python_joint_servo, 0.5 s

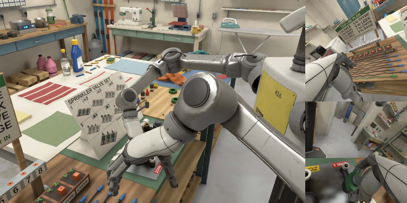R joints 74 52 -89 82 -50 55 99, 586 -106 906, 0 0 -100, -26 96 0, 55, tips 13 15 134, 26 86 136, 7 86 135, -11 47 60. L joints 57 87 -32 133 76 -84 61, 559 334 1179, 0 0 -100, -100 0 0, 104, tips 9 10 133, 25 -112 135, 7 -113 135, -11 -113 131. Torso joints 728. Base. Camera 560 716 1567, -4 -89 -46, -100 4 1
right.servo_j([1.287, 0.904, -1.550, 1.428, -0.877, 0.954, 1.736])
right.gripper.move(0.055)
right.move_thumb(0.013, 0.015, 0.134)
right.move_index(0.026, 0.086, 0.136)
right.move_middle(0.007, 0.086, 0.135)
right.move_ring(-0.011, 0.047, 0.060)
left.servo_j([0.998, 1.514, -0.566, 2.318, 1.328, -1.463, 1.070])
left.gripper.move(0.104)
left.move_thumb(0.009, 0.010, 0.133)
left.move_index(0.025, -0.112, 0.135)
left.move_middle(0.007, -0.113, 0.135)
left.move_ring(-0.011, -0.113, 0.131)
torso.move(0.728)
base.move(0.000, 0.000, 0.000)

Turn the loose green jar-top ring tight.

right.servo_j([1.392, 0.615, -1.597, 1.055, -0.954, 1.635, 0.840])
right.gripper.move(0.064)
right.move_thumb(0.012, 0.011, 0.134)
right.move_index(0.025, 0.090, 0.135)
right.move_middle(0.007, 0.091, 0.135)
right.move_ring(-0.011, 0.044, 0.070)
left.servo_j([0.998, 1.516, -0.565, 2.319, 1.330, -1.462, 1.071])
